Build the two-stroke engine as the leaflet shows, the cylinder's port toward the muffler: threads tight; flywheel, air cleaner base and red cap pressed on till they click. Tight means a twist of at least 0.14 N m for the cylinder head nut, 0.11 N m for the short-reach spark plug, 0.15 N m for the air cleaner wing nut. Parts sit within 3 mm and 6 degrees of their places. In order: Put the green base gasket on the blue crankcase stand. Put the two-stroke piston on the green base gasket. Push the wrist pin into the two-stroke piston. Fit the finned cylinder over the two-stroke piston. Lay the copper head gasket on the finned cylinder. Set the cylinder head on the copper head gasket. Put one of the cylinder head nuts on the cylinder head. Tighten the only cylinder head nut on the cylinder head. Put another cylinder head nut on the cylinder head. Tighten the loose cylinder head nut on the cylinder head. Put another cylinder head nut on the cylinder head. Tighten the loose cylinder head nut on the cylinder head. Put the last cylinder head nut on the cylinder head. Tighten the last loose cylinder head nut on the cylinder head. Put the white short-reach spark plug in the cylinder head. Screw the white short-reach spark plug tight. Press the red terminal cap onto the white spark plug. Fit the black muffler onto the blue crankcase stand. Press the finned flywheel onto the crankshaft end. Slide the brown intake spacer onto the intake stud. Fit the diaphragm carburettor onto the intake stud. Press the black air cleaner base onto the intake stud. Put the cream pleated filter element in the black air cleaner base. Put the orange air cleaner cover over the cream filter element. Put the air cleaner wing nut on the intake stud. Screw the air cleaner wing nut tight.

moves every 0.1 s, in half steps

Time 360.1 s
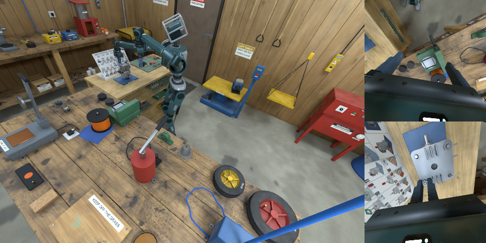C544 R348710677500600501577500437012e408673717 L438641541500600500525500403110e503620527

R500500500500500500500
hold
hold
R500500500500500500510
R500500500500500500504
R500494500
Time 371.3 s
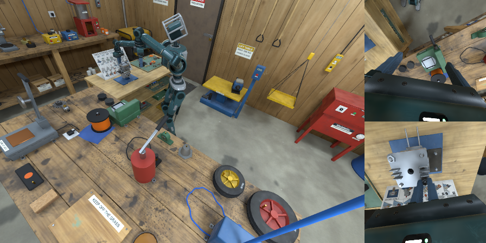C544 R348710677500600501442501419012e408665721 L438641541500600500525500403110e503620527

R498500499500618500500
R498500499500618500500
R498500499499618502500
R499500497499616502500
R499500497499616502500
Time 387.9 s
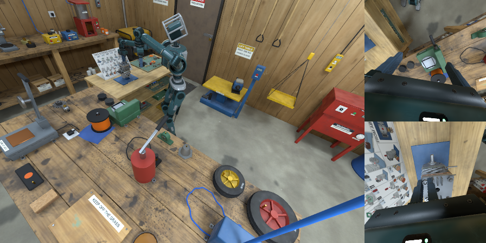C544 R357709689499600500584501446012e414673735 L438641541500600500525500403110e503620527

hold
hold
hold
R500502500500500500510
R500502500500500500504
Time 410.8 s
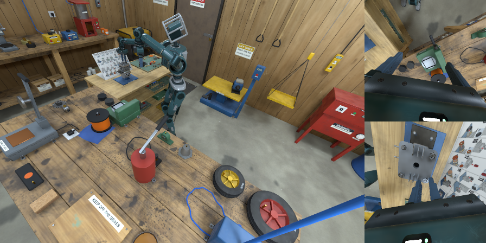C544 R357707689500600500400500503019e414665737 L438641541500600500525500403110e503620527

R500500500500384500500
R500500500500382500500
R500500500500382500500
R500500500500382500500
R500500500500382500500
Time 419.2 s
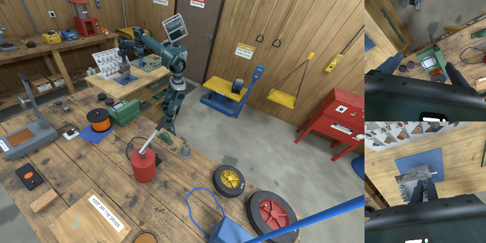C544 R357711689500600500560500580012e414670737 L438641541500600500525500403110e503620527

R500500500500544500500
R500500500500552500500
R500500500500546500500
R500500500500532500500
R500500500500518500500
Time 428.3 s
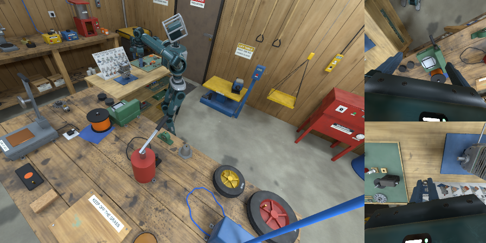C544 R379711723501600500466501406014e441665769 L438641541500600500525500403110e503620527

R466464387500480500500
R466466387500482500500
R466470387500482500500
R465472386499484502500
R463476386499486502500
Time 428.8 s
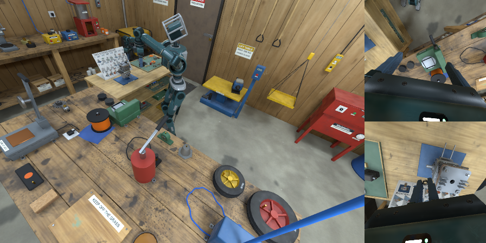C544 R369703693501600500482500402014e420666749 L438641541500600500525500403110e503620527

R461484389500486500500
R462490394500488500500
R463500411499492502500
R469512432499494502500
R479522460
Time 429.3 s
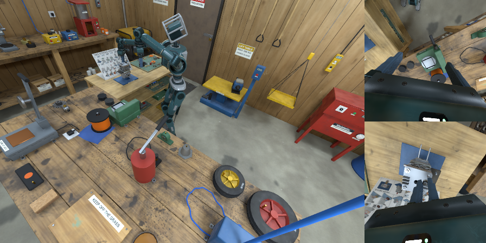C544 R360702669501600501491501400014e409664725 L438641541500600500525500403110e503620527

R488528484
R495520496
hold
hold
hold
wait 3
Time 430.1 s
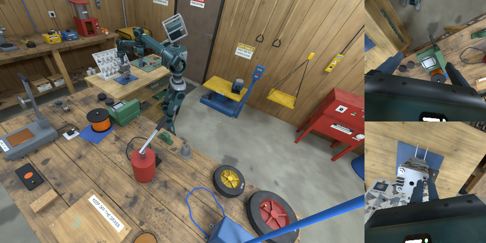C544 R359706668500600500491500400014e408665722 L438641541500600500525500403110e503620527

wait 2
R502502501
R506504500
R508506500497500501500
R506508500
R502510501
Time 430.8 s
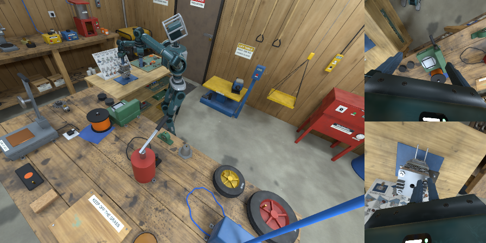C544 R361707668500600499491499400014e409666724 L438641541500600500525500403110e503620527

R500510500
R500510500
R500510500
R500508500
hold
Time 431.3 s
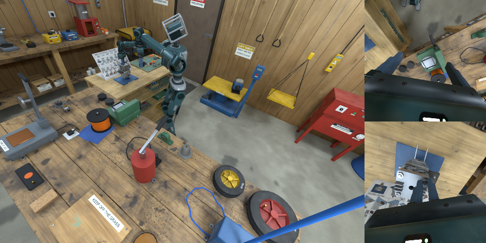C544 R361709668500600499491499400014e409667724 L438641541500600500525500403110e503620527

R500504500
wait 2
R500504500501544498500
R500504500501590498500
R500504500500608500500
R500504500500610500500
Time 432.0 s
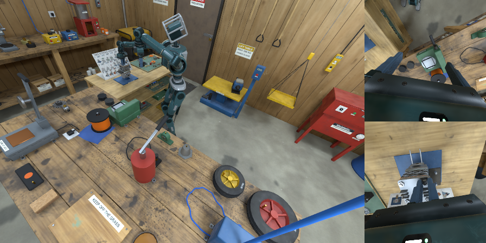C544 R361709668500600499443499418014e409668724 L438641541500600500525500403110e503620527

R500504500501610498500
R500504500501610498500
R500504500500610500500
R500504500500610500500
R500504500498610499500
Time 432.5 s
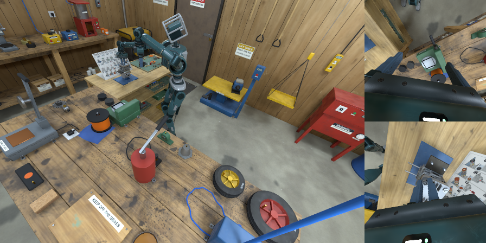C544 R361709668500600500400500505014e409669723 L438641541500600500525500403110e503620527

R500504500498612499500
R500504500500610500500
R500504500501610498500
R500504500499610497500
R500504500500610500500e500500500
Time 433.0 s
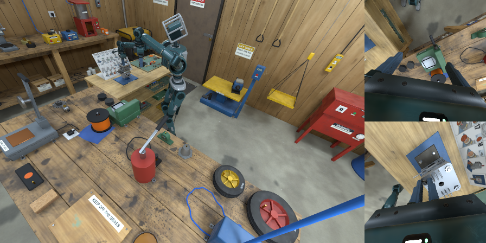C544 R361709668500600500451500587014e409671723 L438641541500600500525500403110e503620527

R500504500500610500500
R500504500500610500500e500500500
R500504500501610498500
R500504500498610499500
R500504500498612499500
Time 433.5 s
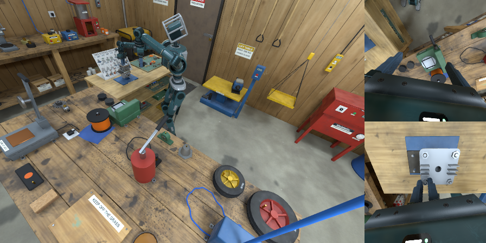C544 R361709668499600500548500588014e409671723 L438641541500600500525500403110e503620527

R500504500498612499500e499490504
R500504500501610498500
R500504500501602498500
R500504500500564500500
R500504500500524500500
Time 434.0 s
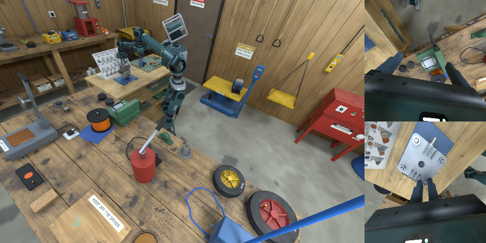C544 R361709668500600500598500519014e409670723 L438641541500600500525500403110e503620527

hold
hold
R500504500500500500510
hold
R500500500
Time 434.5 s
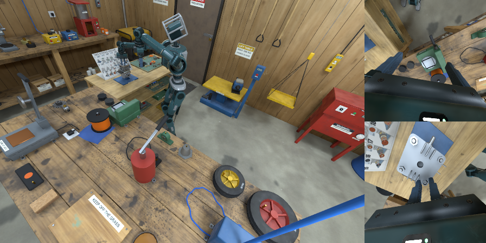C544 R361710668500600500599500517023e409671723 L438641541500600500525500403110e503620527

R496488501
R496480501498492499500
R497480503499454502492
R497488503499412502496
R500496500499390502500
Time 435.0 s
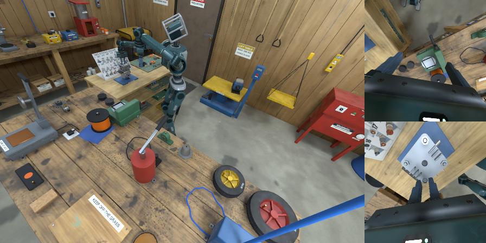C544 R361707668500600500588500548015e409669723 L438641541500600500525500403110e503620527

R500500500500386500500
R500500500502386501500
R498500499501388503500
R500498500499388502500
R500500500500388500500
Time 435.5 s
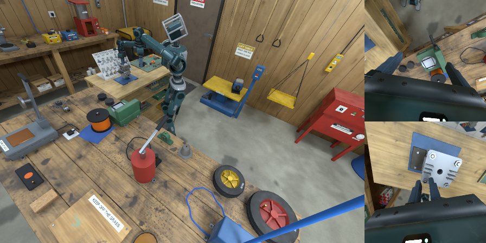C544 R361707668499600500502500600020e409667724 L438641541500600500525500403110e503620527

R500500500500388500500
R501500498500386500500
R500500500500386500500
R500500500500388500500
R500500500500388500500
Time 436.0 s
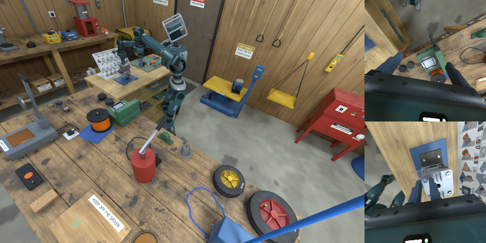C544 R361707668500600500415500552020e409665724 L438641541500600500525500403110e503620527

R500500500499388502500
R500500500499386502500
R500500500500386500500
R500500500500388500500
R500500500500388500500
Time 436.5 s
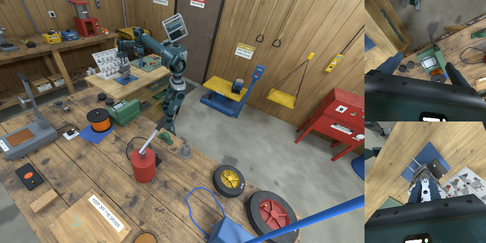C544 R361707668500600499412499452020e409664725 L438641541500600500525500403110e503620527

R500500500502388501500
R500502500502394501500
R500510500500432500500
R500516500
R500514500
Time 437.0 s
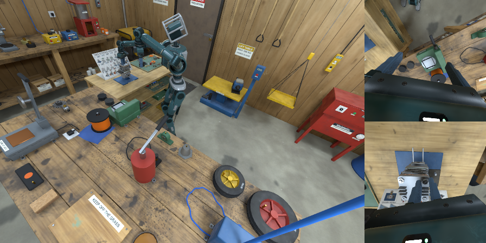C544 R361709668500600499466500406020e409664725 L438641541500600500525500403110e503620527

hold
R500500500500500500500
hold
R500500500500500500481
hold
hold
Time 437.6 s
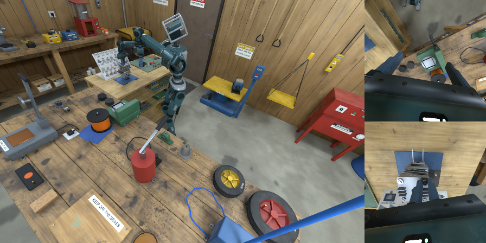C544 R361709668500600500466500406014e409664725 L438641541500600500525500403110e503620527

hold
R499500502500508500500
R499498502500546500500
R499498502500588500500
R499498502500608500500
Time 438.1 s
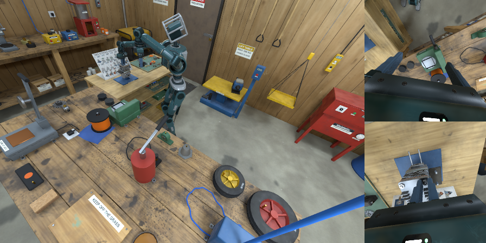C544 R361709668500600499437500423014e409665725 L438641541500600500525500403110e503620527

R499498502500612500500
R499498502500614500500
R499498502500614500500
R499498502500612500500
R499498502500612500500
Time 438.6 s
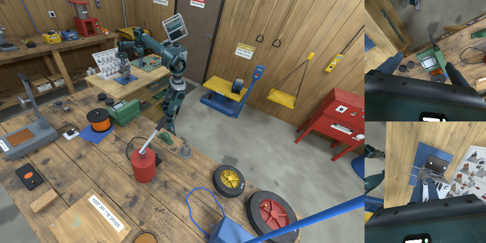C544 R361710668499600500401499516014e409666725 L438641541500600500525500403110e503620527

R499498502501612498500
R499498502501612498500
R499498502500614500500
R499498502500614500500
R499498502500612500500
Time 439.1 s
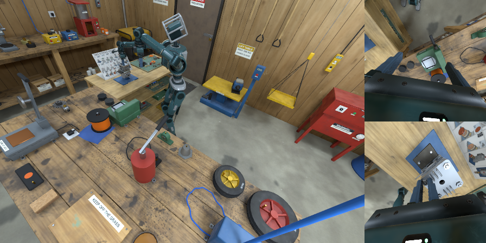C544 R361710668500600500464500593014e409667724 L438641541500600500525500403110e503620527

R499498502500612500500
R499498502500612500500
R499498502500614500500
R499498502500614500500
R500498500500612500500
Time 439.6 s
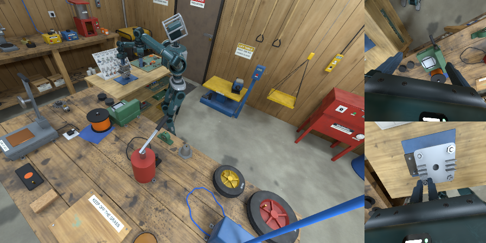C544 R361710668500600500563500578014e409669723 L438641541500600500525500403110e503620527

R500498500500612500500
R500498500500606500500
R500498500500566500500
R500498500500524500500
hold
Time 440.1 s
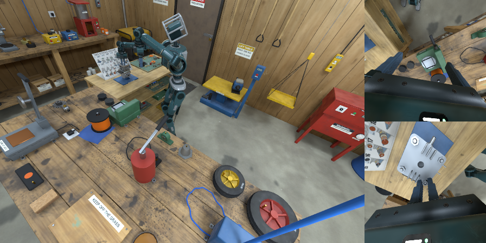C544 R361710668500600500598500518014e409670723 L438641541500600500525500403110e503620527

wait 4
R500496500
hold
hold
R500496500500500500510
hold
R500490500
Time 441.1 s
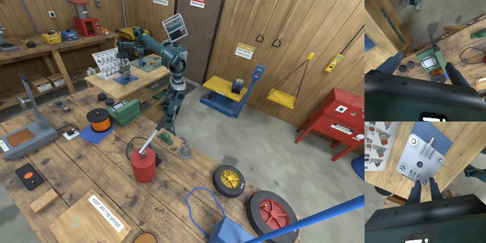C544 R361709668501600500598499518024e409670723 L438641541500600500525500403110e503620527

R496484501
R496482501499476502500e498476506
R497488503499432502492
R501496503500398500495
R500502500500388500500
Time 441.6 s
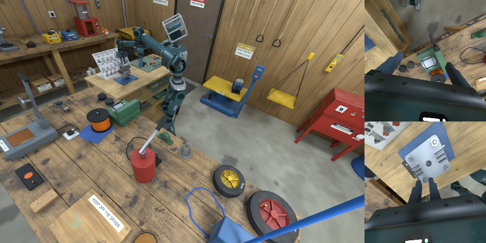C544 R361707668500600500575500566019e409666724 L438641541500600500525500403110e503620527

R498500499499388502500
R500500500499388502500
R502500501502386501500
R500500500502386501500
R501500498500386500500
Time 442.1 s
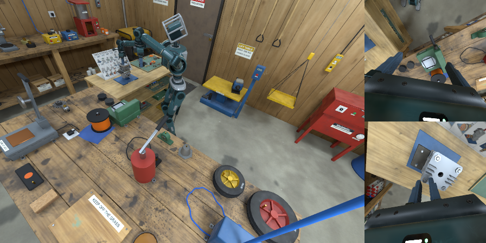C544 R361706668500600500481500598019e409665724 L438641541500600500525500403110e503620527

R500500500500388500500
R500500500500388500500
R500500500500386500500
R500500500500386500500
R500500500500388500500
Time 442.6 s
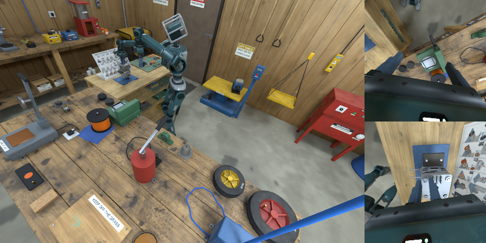C544 R361707668500600500405500532019e409664724 L438641541500600500525500403110e503620527

R500500500500388500500
R500500500499388502500
R500500500499388502500
R500500500500386500500
R500500500500386500500
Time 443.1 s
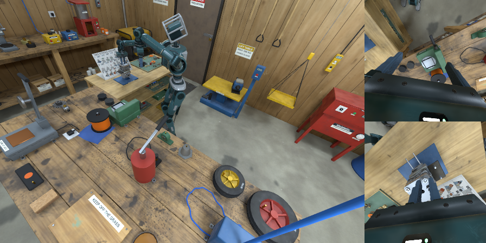C544 R361707668500600500425499434019e409663725 L438641541500600500525500403110e503620527

R500500500500388500500
R500506500500412500500
R500516500500456500500
R500518500
hold
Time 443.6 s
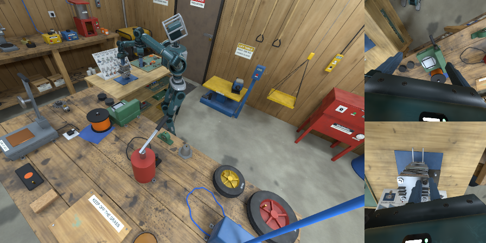C544 R361709668500600499467499406019e409664725 L438641541500600500525500403110e503620527

hold
hold
R500500500500500500481
hold
hold
hold
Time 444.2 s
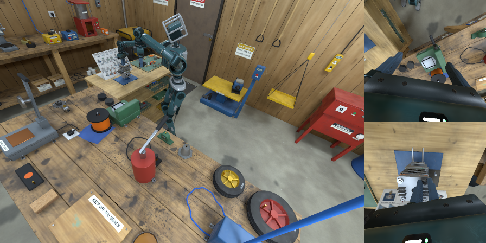C544 R361709668500600499466499406014e409664725 L438641541500600500525500403110e503620527

R500500500500526500500
R500502500502572501500
R499502502503602499500
R500502500501612498500
R500502500500614500500
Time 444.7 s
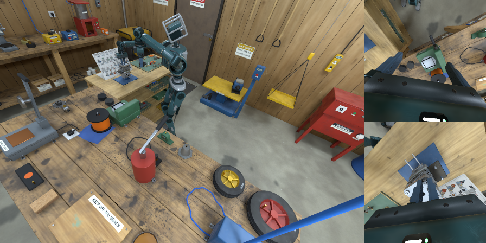C544 R361709668500600500411500455014e409664724 L438641541500600500525500403110e503620527

R500502500500612500500
R500502500500612500500
R500502500500612500500
R500502500500614500500
R500502500500614500500
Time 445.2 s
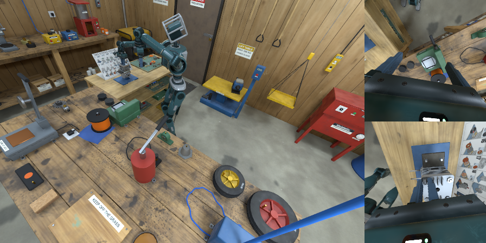C544 R361709668500600500416500555014e409665724 L438641541500600500525500403110e503620527

R500502500500612500500
R500502500498612499500
R500502500498614499500
R500502500500614500500
R500502500500614500500
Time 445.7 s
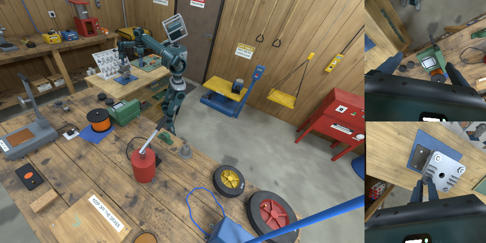C544 R361709668500600500506500600014e409667724 L438641541500600500525500403110e503620527

R500502500498612499500
R500502500499612497500
R500502500498614499500
R500502500500614500500
R500502500500612500500
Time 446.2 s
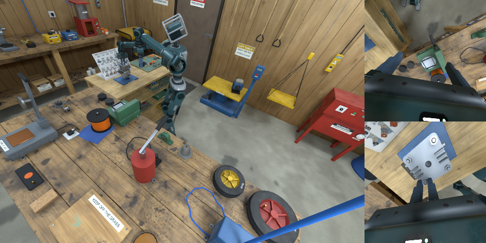C544 R361709668500600500589500545014e409668724 L438641541500600500525500403110e503620527

R500502500500588500500
R500502500500544500500
hold
hold
R500502500500500500510
hold
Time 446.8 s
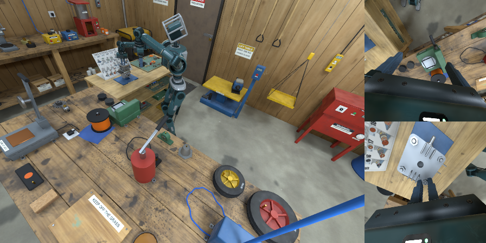C544 R361709668499600500599501516014e409669724 L438641541500600500525500403110e503620527

R500500500
R500490500
R500480500500492500500
R496480501499454502492
R497490501499412502496
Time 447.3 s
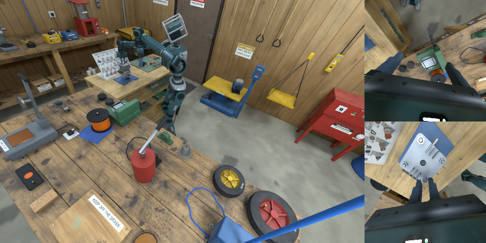C544 R361707668500600500592500538017e409668723 L438641541500600500525500403110e503620527

R499498502500392500500
R500500500500388500500
R500500500500386500500
R500500500500386500500
R500500500500386500500
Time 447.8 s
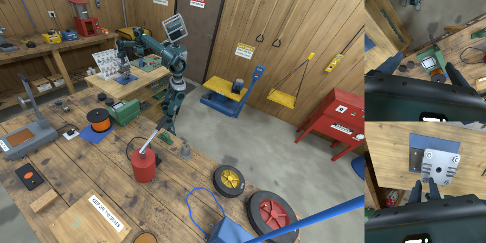C544 R361707668501600500513500599020e409666724 L438641541500600500525500403110e503620527

R500500500499388502500
R500500500499388502500
R500500500500386500500
R500500500500386500500
R500500500500388500500
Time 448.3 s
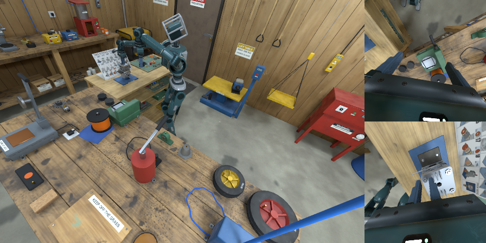C544 R361707668500600500421500561020e409665724 L438641541500600500525500403110e503620527

R500500500499388502500
R500500500499388502500
R500500500500388500500
R500500500502386501500
R500500500502386501500
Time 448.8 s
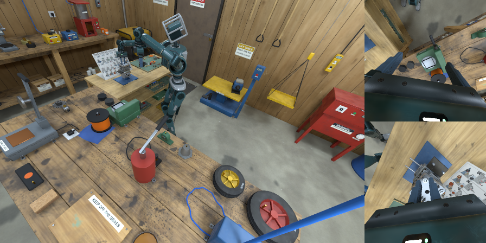C544 R361707668500600500408500462020e409663724 L438641541500600500525500403110e503620527

R500500500500388500500
R500500500500388500500
R500502500500394500500
R500512500500434500500
R500520500500476500500
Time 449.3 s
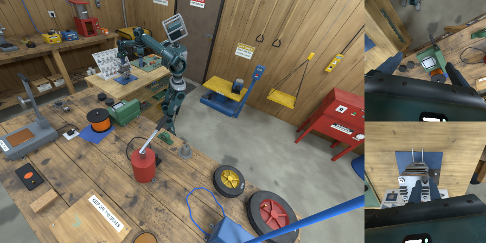C544 R361708668500600500464500407020e409663725 L438641541500600500525500403110e503620527

R499516502
hold
hold
hold
R500500500500500500481
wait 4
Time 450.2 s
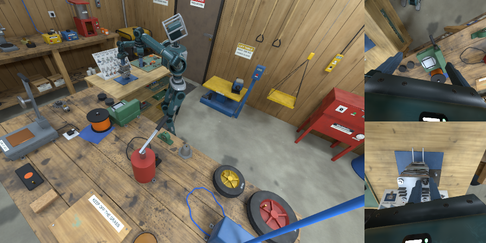C544 R361710668500600500465500406016e409664725 L438641541500600500525500403110e503620527

hold
hold
hold
R500500500500526500500
R500500500500570500500
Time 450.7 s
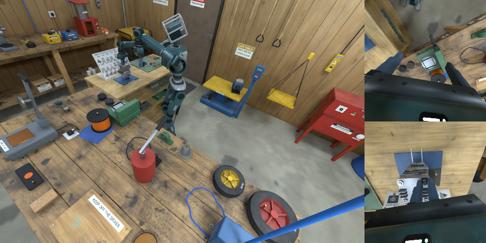C544 R361710668500600500452500412014e409664725 L438641541500600500525500403110e503620527

R500500500500600500500
R500500500500612500500
R500500500498614499500
R500500500498612499500
R500500500500612500500
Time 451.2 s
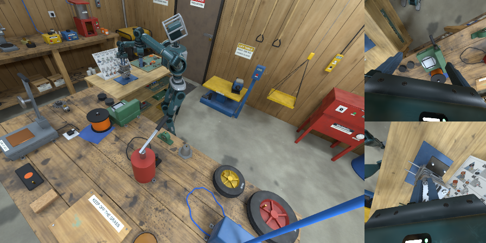C544 R361710668500600500400500496014e409665725 L438641541500600500525500403110e503620527

R500500500500612500500
R500500500500614500500
R500500500498614499500
R500500500498614499500
R500500500501612498500
